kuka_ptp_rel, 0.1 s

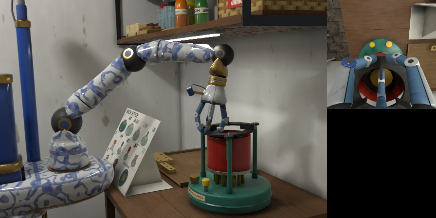R joints 16 44 -36 58 14 94 -105, 473 -316 253, -24 1 -97, 51 85 -12, 33, tips 0 -21 144, 19 8 144, -28 16 146. Torso joints 531. Base. Camera -107 -1376 500, 37 92 -14, 93 -38 -3

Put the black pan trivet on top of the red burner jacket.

PTP_REL {A1 0.01, A2 0.47, A3 -0.04, A4 -0.93, A5 -0.26, A6 0.86, A7 0.18}
GRIP(18.1)
